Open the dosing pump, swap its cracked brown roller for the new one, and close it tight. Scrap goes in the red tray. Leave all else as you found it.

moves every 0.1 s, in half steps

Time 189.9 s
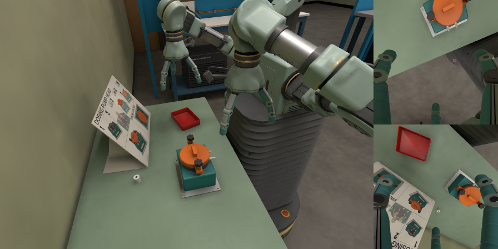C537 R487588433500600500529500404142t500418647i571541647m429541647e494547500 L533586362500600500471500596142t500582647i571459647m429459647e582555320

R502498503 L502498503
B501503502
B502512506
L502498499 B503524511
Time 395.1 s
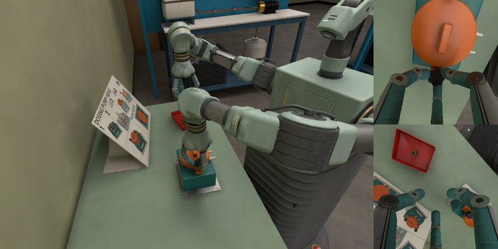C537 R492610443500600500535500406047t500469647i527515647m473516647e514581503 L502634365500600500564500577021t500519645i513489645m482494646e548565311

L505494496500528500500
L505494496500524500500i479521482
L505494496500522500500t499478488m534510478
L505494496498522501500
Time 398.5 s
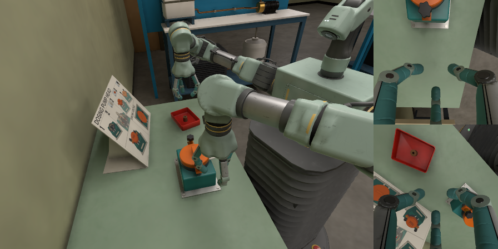C537 R492610443500600500535500406047t500469647i527515647m473516647e514581503 L515613336500600500574500567050t500533646i528483646m472484646e567551291

L518486470500500500500
hold
hold
hold
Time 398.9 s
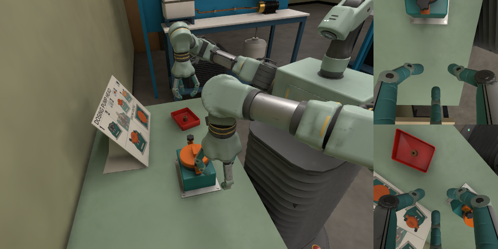C537 R492610443500600500535500406047t500469647i527515647m473516647e514581503 L516612333500600500574500567050t500533646i528483646m472484646e570550288

hold
hold
hold
hold
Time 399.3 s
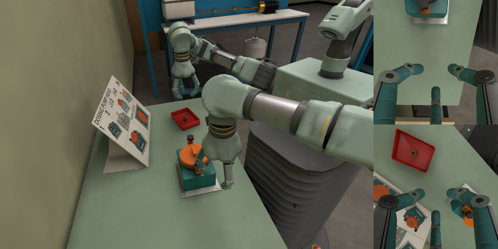C537 R492610443500600500535500406047t500469647i527515647m473516647e514581503 L516612333500600500574500567050t500533646i528483646m472484646e570550288

hold
hold
hold
hold
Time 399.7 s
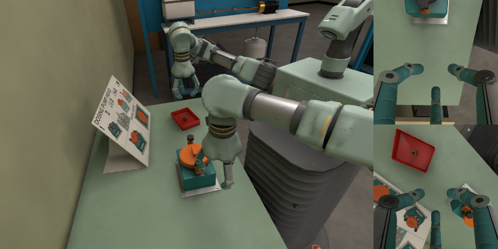C537 R492610443500600500535500406047t500469647i527515647m473516647e514581503 L516612333500600500574500567050t500533646i528483646m472484646e570550288

done
